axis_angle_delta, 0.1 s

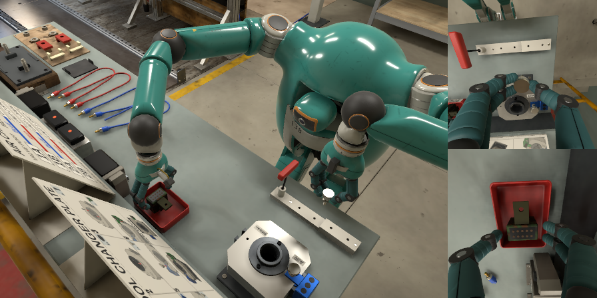R 568 -221 60, 0 0 -100, 100 -5 0, 67, tips 0 -42 145, 12 41 147, -12 41 146. L 374 158 203, 0 1 -100, 18 98 1, 16, tips 0 18 145, 12 -15 147, -12 -15 146. Base. Camera 890 249 803, -55 -43 -72, -64 77 4

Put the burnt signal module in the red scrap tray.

right position: -0.1 -0.1 4.0; rotation: -0.91 -0.35 -0.22 0.1; gripper: 6.7; thumb: 0.0 0.0 0.0; index: 0.0 0.0 0.0; middle: 0.0 0.0 0.0
left position: 0.0 0.0 0.0; gripper: 0.1; thumb: 0.0 -2.3 -1.1; index: 0.0 1.8 -0.7; middle: 0.0 1.7 -0.7
base: 0.0 0.0 0.0
